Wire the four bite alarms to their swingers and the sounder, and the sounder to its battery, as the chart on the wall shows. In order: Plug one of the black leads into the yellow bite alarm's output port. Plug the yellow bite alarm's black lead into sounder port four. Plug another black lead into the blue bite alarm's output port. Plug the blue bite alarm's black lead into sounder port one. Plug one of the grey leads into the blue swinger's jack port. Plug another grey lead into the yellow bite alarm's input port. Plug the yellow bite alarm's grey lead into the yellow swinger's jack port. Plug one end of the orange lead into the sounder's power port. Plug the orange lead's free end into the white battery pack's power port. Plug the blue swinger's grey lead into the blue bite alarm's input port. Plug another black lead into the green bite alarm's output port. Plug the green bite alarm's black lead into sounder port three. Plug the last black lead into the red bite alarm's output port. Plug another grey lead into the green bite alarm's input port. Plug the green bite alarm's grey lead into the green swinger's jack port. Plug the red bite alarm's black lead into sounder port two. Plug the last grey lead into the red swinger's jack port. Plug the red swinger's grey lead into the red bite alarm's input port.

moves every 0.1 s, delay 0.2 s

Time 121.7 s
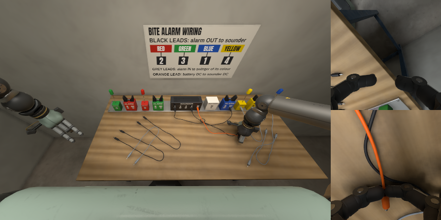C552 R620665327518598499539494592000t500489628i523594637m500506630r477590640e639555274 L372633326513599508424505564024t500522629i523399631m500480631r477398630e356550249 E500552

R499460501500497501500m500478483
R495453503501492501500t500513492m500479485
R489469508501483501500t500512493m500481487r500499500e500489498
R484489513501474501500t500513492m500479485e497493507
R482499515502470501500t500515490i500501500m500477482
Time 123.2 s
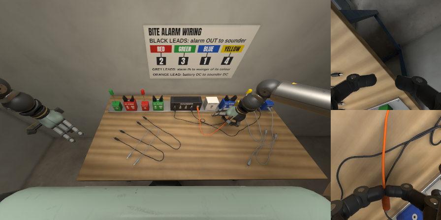C552 R597649347495599514423487562000t500489628i523584643m500506631r477579645e637549278 L372634326513599508424505564024t500522629i523399631m500480631r477398630e356550249 E500552

R482500515500470502500
R483501515499470502500
R485502515499472502500i500498501
R488508517499479502500e480500526
R492514518500486501500e479501525
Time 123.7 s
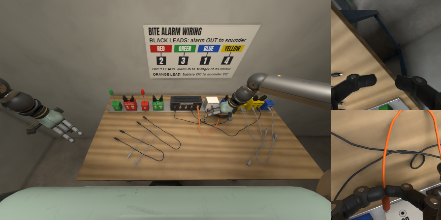C552 R587650356484598506402483511000t500489628i523582643m500506631r477578645e629548290 L372633326513599508424505564024t500522629i523399631m500480631r477398630e356550248 E500552

R496516517500492500500t500513492i500498501m500478484e481506522
R499515513t500510494i500498501m500483489r500498501
R501509507t500507497i500498501m500488493r500497501
Rt500507496r500499501
R501499499501500500500
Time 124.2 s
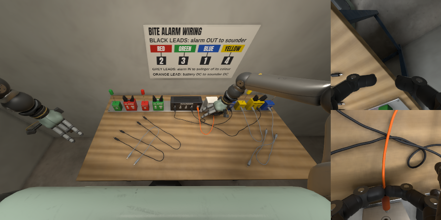C552 R584657364482598503402482498000t500489629i523579645m500506631r477576645e621551299 L372633326513599508424505564024t500522629i523399631m500480631r477398630e356550248 E500552

Ri500500499r500501500
R501498500
R502495502
R502492503
R501494503
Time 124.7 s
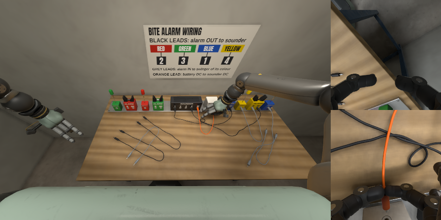C552 R584656364482598503402482498000t500489629i523578645m500506631r477577646e621550299 L372633326513599508424505564024t500522629i523399631m500480631r477398630e356550248 E500552

R501497503
R501501504
R500503506
R500501506501500499500
R501498506
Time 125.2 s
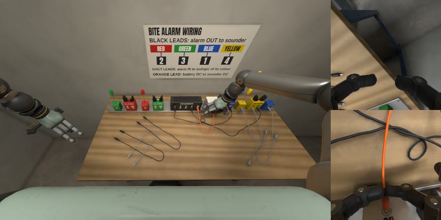C552 R584656367482598503402482498000t500489629i523578644m500506631r477577646e619550301 L372633326513599508424505564024t500522629i523399631m500480631r477398630e356550248 E500552

R500496505501499500500
R499495506t500509494i500499501m500485490r500501499
R499495508502499500500t500511493m500483488
R499495511503499500500t500512492m500481486
R499495513t500514491m500479484
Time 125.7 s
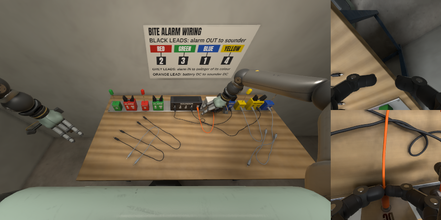C552 R584655370483598504402483496000t500489629i523578645m500506631r477577645e618550302 L372633326513599508424505564024t500522629i523399631m500480631r477398630e356550249 E500552

R499494514503500501500t500515489m500477481
Rt500516489m500476481
R499494510m500475480
R499497504500500500500
R500499497499499500500
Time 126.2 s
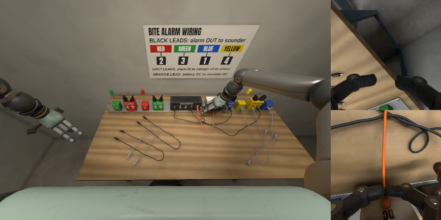C552 R584655371483598505402483496000t500489630i523577645m500506632r477578645e617551303 L372633327513599508424505564024t500522629i523399631m500480631r477398630e356550250 E500552

R500500496499499500500
hold
Rt500514491i500499500m500480485r500499501
Rt500510494i500497501m500485490r500497502
Ri500499500m500486490r500498501
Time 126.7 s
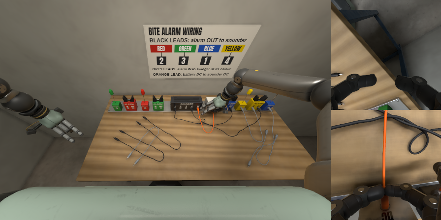C552 R584655369483598503402483496000t500489630i523577645m500505632r477578645e618550302 L372633326513599508424505564024t500522629i523399631m500480631r477398630e356550248 E500552

Rm500485490r500499500
Rt500506496i500508497m500492493r500507496
Rt500496499i500517491m500504497r500517491
Rt500490500i500524485m500513499r500518490
Rt500489500m500515499r500519488
Ri500512491m500512501r500513490
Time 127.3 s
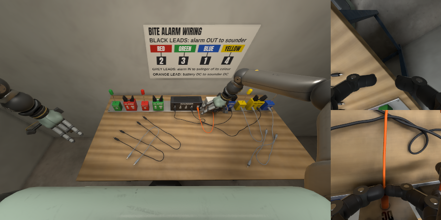C552 R584655369483598503402483496002t500487629i523587641m500507630r477586641e618550302 L372633326513599508424505564024t500522629i523399631m500480631r477398630e356550248 E500552

Rt500496499m500505500
hold
Rr500504496
Rr500504496
hold
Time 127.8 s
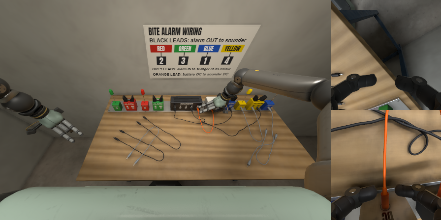C552 R584655369483598503402483496024t500478628i523603629m500520630r477599633e618550302 L372633326513599508424505564024t500522629i523399631m500480631r477398630e356550248 E500552

hold
R501497498
R501489493
R502482486500498500500r500504496
R506481474501490500500
R512483464501481499500e521484478
R517491460502476499500
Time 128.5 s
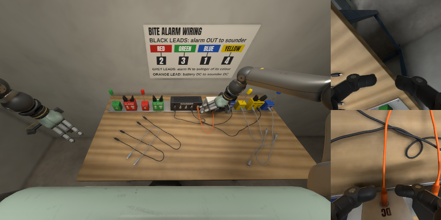C552 R586649363483598503402483489024t500478628i523603629m500520630r477598633e623547296 L372633326514599508424505564024t500522629i523399631m500480631r477398630e357550248 E500552

R518498460502473499500r500504496
R519502459502471499500
R519502459503471500500
R519502460503472500500
R519501459503471500500r500504496e517509467
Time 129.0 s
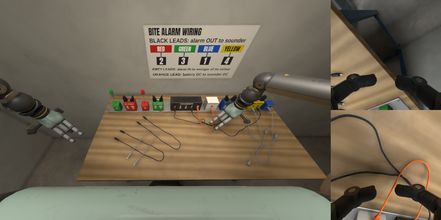C552 R595648342484599499420487441024t500478628i523603629m500520630r477598633e635544280 L372634326513599508424505564024t500522629i523399631m500480631r477398630e356550248 E500552

R518501460503471500500e515509467
R519502458502471500500e514507466
R519501460502471501500e512506466
R519502459503471501500r500504496
R518502459503471502500
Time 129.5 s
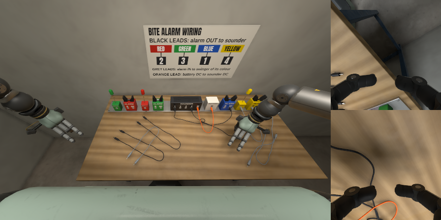C552 R606648320485599495463490408024t500478628i523603629m500520630r477598634e644548261 L372633326513599508424505564024t500522629i523399631m500480631r477398630e356550249 E500552

R518501460502471502500
R519501460502470501500
R518502462502472501500r500504497
R516507467501477501500
R512512476501482501500
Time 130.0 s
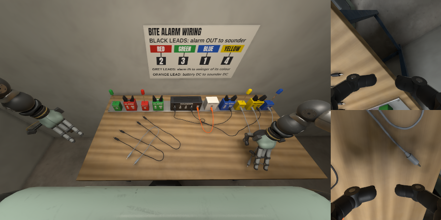C552 R616649298485599492517494402024t500478628i523603629m500520630r477597634e647555238 L372633326513599508424505564024t500522629i523399631m500480631r477398630e356550249 E500552

R507517486500489501500r500504496
R503519493
R501511498500499500500r500504497
R500503499r500503498
Rr500503497
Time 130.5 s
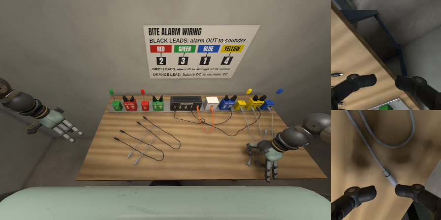C552 R620657291486598489535495406024t500478628i523603629m500520630r477600632e647556234 L372633327513599508424505564024t500522629i523399631m500480631r477398630e356550249 E500552

hold
R500500498r500502498
R502506497
R503511496
R503513497
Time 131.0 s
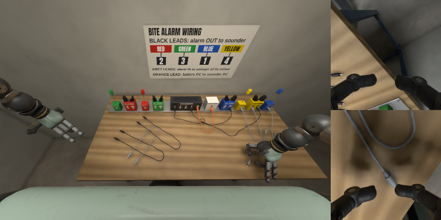C552 R620658290486598489535495406024t500478628i523603629m500520630r477601631e647556234 L372633327513599508424505564024t500522629i523399631m500480631r477398630e356550249 E500552

R502512498
R501511498
R501509499t500502500m500499500r500501499
R500506499t500505500m500495500
R500502499
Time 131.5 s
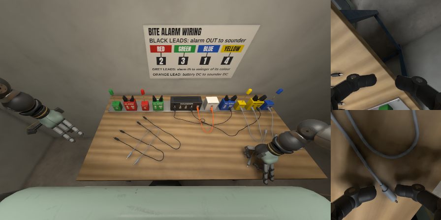C552 R621665290486598489535495406024t500478628i523603629m500520630r477601631e647555237 L372633327513599508424505564024t500522629i523399631m500480631r477398630e356550249 E500552

R500500499m500495500r500502498
R500500499500501500500t500503500m500495500
Rm500495500
Rt500503500m500495500
Rt500503500m500495500
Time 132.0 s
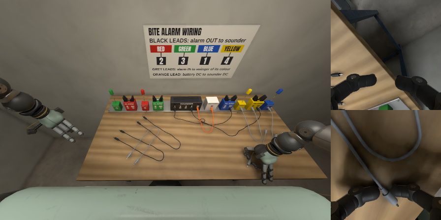C552 R621666290486598489534495406011t500483628i523603629m500512630r477600632e647555237 L372633327513599508424505564024t500522629i523399631m500480631r477398630e356550249 E500552

Rt500504500m500495500
Rt500504500m500495500
Rt500504500m500496500
Rt500502499m500496497r500502498
Rt500508495i500497503m500486491r500499500
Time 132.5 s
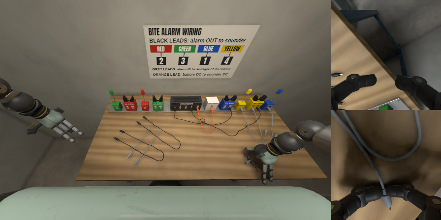C552 R621666290486598489534495406002t500487629i523603629m500507631r477600632e647555237 L372633327513599508424505564024t500522629i523399631m500480631r477398630e356550249 E500552

Rt500513491i500494505m500478484r500497503
Rt500514491i500492506m500478483r500495504
Rt500514491i500494505m500478483r500495504
Ri500494505r500495504
Rt500514491i500494505r500495503
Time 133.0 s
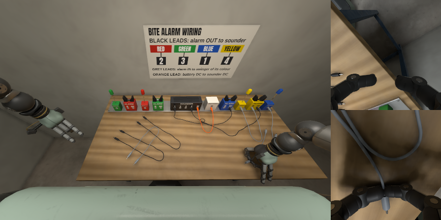C552 R621666290486598489534494406000t500489628i523599633m500505630r477594636e647555237 L372633327513599508424505564024t500522629i523399631m500480631r477398630e356550249 E500552

Ri500493506
R500498499i500491506r500497502
R500489495t500514491m500477483r500494503
R500478490
R500463485501501500500t500513492i500493504m500479484e499497470
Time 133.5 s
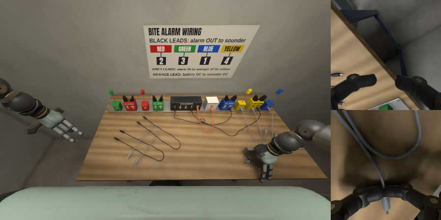C552 R621664289486598489534494406000t500489628i523592638m500505630r477588641e647556235 L372633326513599508424505564024t500522629i523399631m500480631r477398630e356550249 E500552

R499454485500505500500t500511494i500493504m500483488r500495502e498493471
R497466498499515499500i500493504m500483488
R494485516499525498500t500512493i500494503m500482487
R493497526499529497500i500497501m500481486r500501500
R494501528499530497500t500513492m500480485
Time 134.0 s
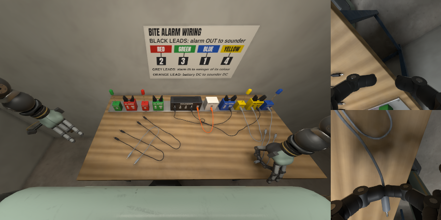C552 R620647289486599493513495401000t500489629i523582643m500505631r477580644e647554227 L372633327513599508424505564024t500522629i523399631m500480631r477398630e356550250 E500552

R494501528499530498500
R493500527498530498500t500513491m500479484
R493500530498529498500
R493500533498529498500t500514490i500499501m500477482r500498500
R493501536498530498500
